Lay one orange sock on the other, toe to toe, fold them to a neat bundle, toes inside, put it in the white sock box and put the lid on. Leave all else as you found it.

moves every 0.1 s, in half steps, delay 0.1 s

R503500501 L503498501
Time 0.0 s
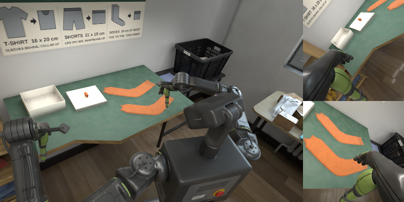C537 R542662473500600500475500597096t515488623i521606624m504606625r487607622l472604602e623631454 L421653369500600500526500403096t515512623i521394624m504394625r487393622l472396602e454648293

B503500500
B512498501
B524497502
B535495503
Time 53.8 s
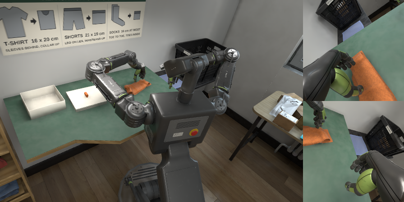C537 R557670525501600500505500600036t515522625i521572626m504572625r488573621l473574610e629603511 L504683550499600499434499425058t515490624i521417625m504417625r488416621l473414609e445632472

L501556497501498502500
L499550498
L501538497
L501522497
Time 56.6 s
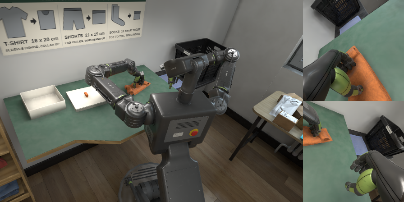C537 R557670525501600500505500600036t515522625i521572626m504572625r488573621l473574610e629603511 L505696550500600500436500423052t514490625i521421626m504424626r488426621l472426609e445638472

Li500507500m500506500r500505500l500505500
Li500507500m500506500r500505500l500505500
Li500507500m500506500r500505500l500505500
Li500508500m500506500r500505500l500505500
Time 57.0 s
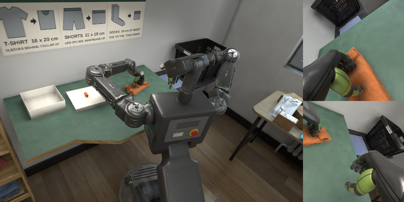C537 R557670525501600500505500600036t515522625i521572626m504572625r488573621l473574610e629603511 L505696550500600500436500423047t514491625i521427626m504430626r488432621l472433609e445638472

Li500508499m500506499r500505500l500505500
Li500509499m500506499r500505500l500504500
Li500508499m500506500r500505500l500505500
L498508496m500505500r500505500l500505500
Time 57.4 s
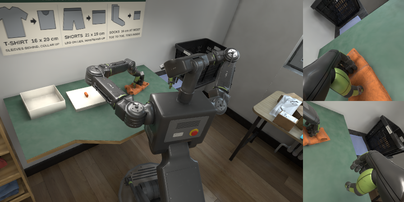C537 R557670525501600500505500600036t515522625i521572626m504572625r488573621l473574610e629603511 L505696550500600500436500423039t514491625i521435626m504437625r488439622l472440609e445638472

Li500506500m500505500r500505500l500505500
Li500505500m500505500r500505500l501505500
Li500506500m500505500r500505500l501505500
Li500507500m500505500r500505500l500505500
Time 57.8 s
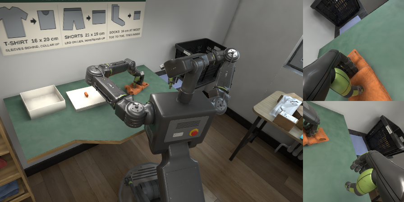C537 R557670525501600500505500600036t515522625i521572626m504572625r488573621l473574610e629603511 L505696550500600500436500423033t514491625i521441626m504443625r488445622l472446609e445638472

Li500507500m500505500r500505500
Li500508499m500505500r500505500
Li500507498m500506500
Lt501482499i500507498m500502499
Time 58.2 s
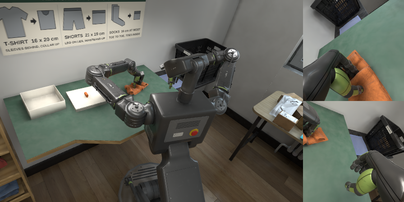C537 R557670525501600500505500600036t515522625i521572626m504572625r488573621l473574610e629603511 L505696551500600500436500423027t514491625i521448626m504449626r488451622l472451609e445638472

Lt502465494i499513495m501505497
L498508496500500500500t504452486i498520490m501509495
Lt505455482i497520489m501512494
Lt505458483m501512494
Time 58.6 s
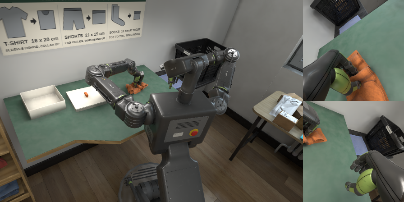C537 R557670525501600500505500600036t515522625i521572626m504572625r488573621l473574610e629603511 L504696550499600500436499423008t515476624i522454624m505452625r488453622l472451609e445638472

Lt505458482
Lt505457482
L499508498
L500508500
Lt506457481
hold
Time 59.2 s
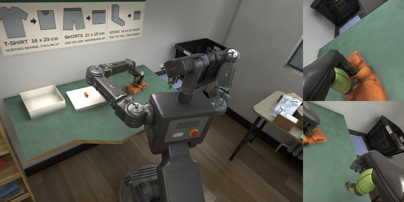C537 R557670525501600500505500600036t515522625i521572626m504572625r488573621l473574610e629603511 L505696550499600500436500423006t514475624i521454624m503453625r488453622l472451609e445638473

L500508500
hold
L502508499
L503508501
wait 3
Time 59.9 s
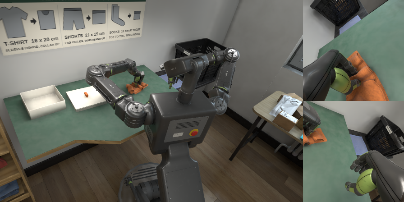C537 R557670525501600500505500600036t515522625i521572626m504572625r488573621l473574610e629603511 L505696551499600500436499423006t514475624i521454624m503453625r488453622l472451609e445638473

hold
L503508501
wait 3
L503508501
hold
hold
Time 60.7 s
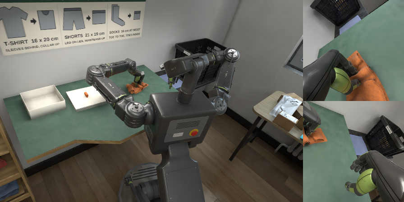C537 R557670525501600500505500600036t515522625i521572626m504572625r488573621l473574610e629603511 L505696551499600500436499423006t514475624i521454624m503453625r488453622l472451609e446638473

hold
L501498497
L501484497
L503464501
L505440502
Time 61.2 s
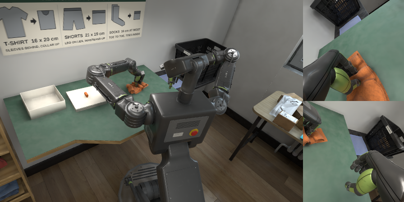C537 R557670525501600500505500600036t515522625i521572626m504572625r488573621l473574610e629603511 L505695551499600499436499423006t515474624i521453624m503453625r488453622l472451609e446638473

L512422508e513464505
L518412516500502500500e523462511
L524408524e535458519
L528410527
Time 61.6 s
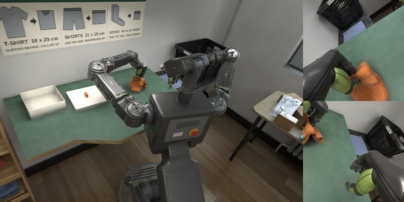C537 R557670525501600500505500600036t515522625i521572626m504572625r488573621l473574610e629603511 L508680553500600500435500424006t515474624i521453625m503453625r488453622l472451609e448631474

L529416530
L533432533
L524468524
L507514506
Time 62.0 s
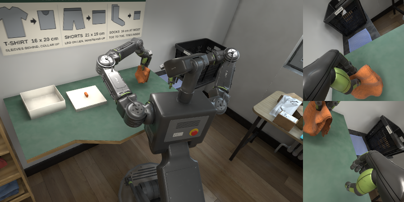C537 R557670525501600500505500600036t515522625i521572626m504572625r488573621l473574610e629603511 L514663560500600499435499424006t515474624i521453625m503453625r488453622l472451609e459624480

L488546488
L474554472
L465552463e451520470
L462550456e448518463
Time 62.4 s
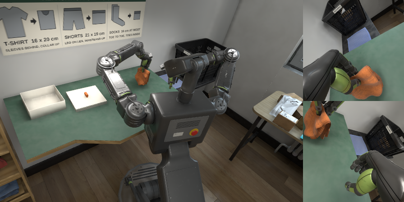C537 R557670525501600500505500600036t515522625i521572626m504572625r488573621l473574610e629603511 L513670559500600499435499424006t515474624i521453625m503453625r488453622l472451609e456628479

L460550452e449520462
L459548453e453520460
L459542455e457516460
L459540455
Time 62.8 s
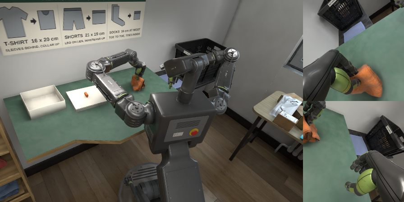C537 R557670525501600500505500600036t515522625i521572626m504572625r488573621l473574610e629603511 L504681550500600500435500424006t515474624i521453625m503453625r488453622l472451609e445632471

L464534459
L474530468
L485518483
L495506494
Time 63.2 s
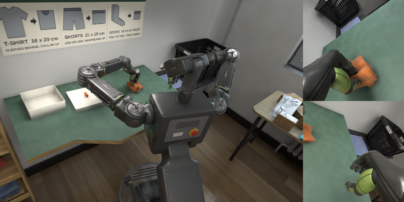C537 R557670525501600500505500600036t515522625i521572626m504572625r488573621l473574610e629603511 L496689541500600500435500424006t515474624i521453625m503453625r488453622l472451609e437635463

hold
L501498497
hold
hold
hold
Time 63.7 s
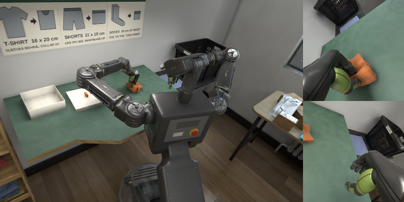C537 R557670525501600500505500600036t515522625i521572626m504572625r488573621l473574610e629603511 L496690540500600500435499424006t515474624i521453625m503453625r488453622l472451609e436636462

Lt505462484i498517491m502508495r499498500l500497501
Lt502480494i500498499m501493499r499489501l498488502
L502496499t501503500i500476503m500480501r498473501l499476501
Lt500513500i500470501m500477500r499473500l500476500
Lt500518501i499477498m501482499r501483499
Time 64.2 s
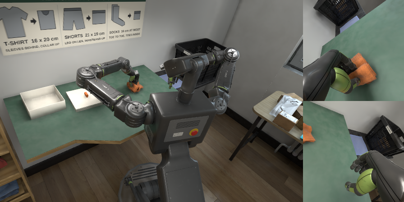C537 R557670525501600500505500600036t515522625i521572626m504572625r488573621l473574610e629603511 L496690541500600500435499424019t515472623i521437627m503438626r486434623l470433611e436636462

Lt500511501i500489498m501486499r502492499l502491499
Lt500503500i500498499m501493500l501495499
Lt500499500
hold
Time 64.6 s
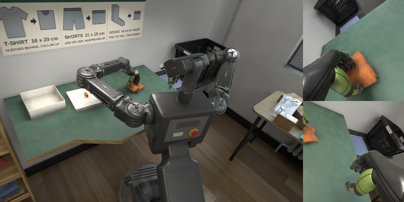C537 R557670525501600500505500600036t515522625i521572626m504572625r488573621l473574610e629603511 L496690541500600500435499424049t515486624i521421625m504422625r488421622l472420610e436636462

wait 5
L499496498
hold
L499486498
L498472496
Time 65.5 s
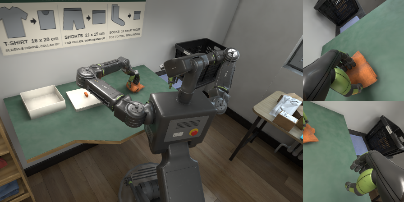C537 R557670525501600500505500600036t515522625i521572626m504572625r488573621l473574610e629603511 L495690540500600499435499424048t515485624i521421625m504422625r488421622l472419609e436636462

L496458491505498496500
L491448486509498491500
L488456484516500486500
L486480484520500482500e472514453
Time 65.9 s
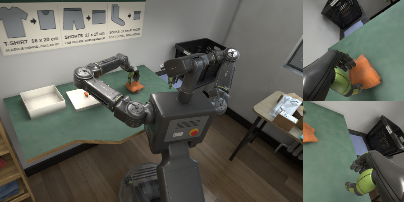C537 R557670525501600500505500600036t515522625i521572626m504572625r488573621l473574610e629603511 L494681539504600505436506424048t515485624i521422625m504422625r488421622l472419609e434634458

L490498487520500482500
L493502490516500486500
L495500494510500493500
hold
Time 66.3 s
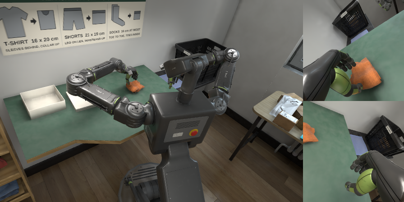C537 R557670525501600500505500600036t515522625i521572626m504572625r488573621l473574610e629603511 L492680537515597518438523426048t515485624i521422625m504422625r488421622l472419609e429638449

hold
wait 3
L504498498
hold
hold
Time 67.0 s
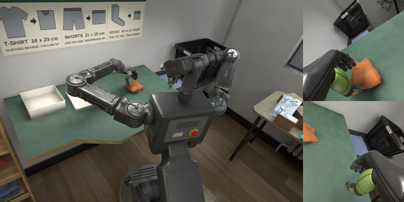C537 R557670525501600500505500600036t515522625i521572626m504572625r488573621l473574610e629603511 L492680537515597519438524426048t515485624i521422625m504422625r488421622l472419609e428639448

L502498499
hold
L500500500500502500500
L500512504500506500500
L499526512500510500500
L496540515500512500500
